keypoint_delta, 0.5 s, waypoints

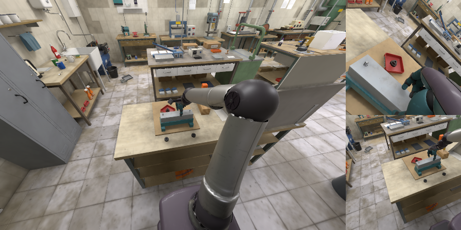R 45 544 599, 2 100 -1, -31 1 95, 30, tips 15 15 125, 15 77 126, 6 43 74, -10 40 66, -22 39 59. Base. Camera 708, 0 69 72, 100 0 0

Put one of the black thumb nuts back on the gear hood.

R581540429520500525476500479t500503500i500498500m500500500r500500499l500500499 B500500500
